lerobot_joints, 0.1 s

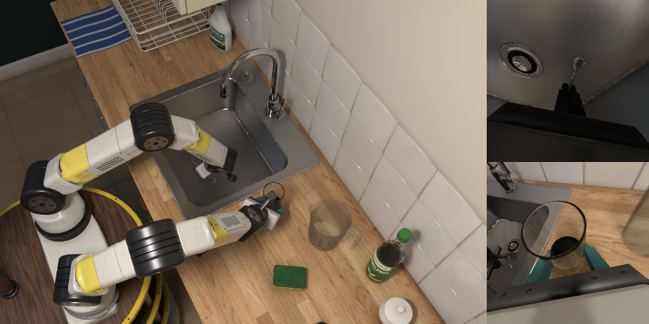R joints 28 28 23 117 70 8 69, 675 -148 962, 57 34 -74, 51 -86 0, 61. L joints -23 56 -17 99 -31 48 142, 569 180 785, -14 51 -85, -97 -26 1, 3. Camera 264 -692 2337, 25 45 -86, 88 -47 1
{"right_j1.pos": 27.8, "right_j2.pos": 28.4, "right_j3.pos": 23.2, "right_j4.pos": 117.3, "right_j5.pos": 69.8, "right_j6.pos": 8.4, "right_j7.pos": 68.9, "right_grip.pos": 56, "left_j1.pos": -22.5, "left_j2.pos": 56.5, "left_j3.pos": -17.3, "left_j4.pos": 99.0, "left_j5.pos": -31.2, "left_j6.pos": 47.6, "left_j7.pos": 142.1, "left_grip.pos": 3}

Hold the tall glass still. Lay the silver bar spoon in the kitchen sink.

{"right_j1.pos": 27.7, "right_j2.pos": 28.3, "right_j3.pos": 23.0, "right_j4.pos": 117.3, "right_j5.pos": 69.7, "right_j6.pos": 8.5, "right_j7.pos": 69.0, "right_grip.pos": 51, "left_j1.pos": -22.6, "left_j2.pos": 58.9, "left_j3.pos": -17.7, "left_j4.pos": 98.5, "left_j5.pos": -31.2, "left_j6.pos": 45.6, "left_j7.pos": 143.0, "left_grip.pos": 0}
